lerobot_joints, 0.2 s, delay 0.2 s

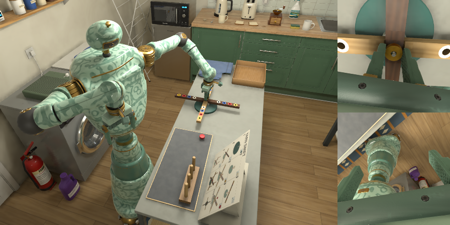R joints 119 48 -93 113 -110 123 -157, 370 -226 442, 0 0 -100, 0 -100 0, 110. L joints 81 96 -121 91 106 -57 24, 222 593 89, -2 1 -100, 25 -97 -1, 27. Torso joints 466. Base. Camera 994 -567 1127, -54 54 -65, 72 69 -3
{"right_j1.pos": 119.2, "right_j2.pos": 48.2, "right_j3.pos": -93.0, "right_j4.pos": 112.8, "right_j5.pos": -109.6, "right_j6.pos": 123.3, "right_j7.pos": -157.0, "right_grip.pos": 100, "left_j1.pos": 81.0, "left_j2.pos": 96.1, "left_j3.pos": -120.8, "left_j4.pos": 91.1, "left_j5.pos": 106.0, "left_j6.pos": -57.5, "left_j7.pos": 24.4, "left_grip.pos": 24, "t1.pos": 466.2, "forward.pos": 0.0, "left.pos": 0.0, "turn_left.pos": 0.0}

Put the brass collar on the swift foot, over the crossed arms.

{"right_j1.pos": 119.2, "right_j2.pos": 48.1, "right_j3.pos": -93.0, "right_j4.pos": 112.7, "right_j5.pos": -109.6, "right_j6.pos": 123.3, "right_j7.pos": -157.0, "right_grip.pos": 100, "left_j1.pos": 80.5, "left_j2.pos": 95.5, "left_j3.pos": -121.4, "left_j4.pos": 90.4, "left_j5.pos": 106.1, "left_j6.pos": -56.3, "left_j7.pos": 23.9, "left_grip.pos": 0, "t1.pos": 466.2, "forward.pos": 0.2, "left.pos": -0.1, "turn_left.pos": 0.0}
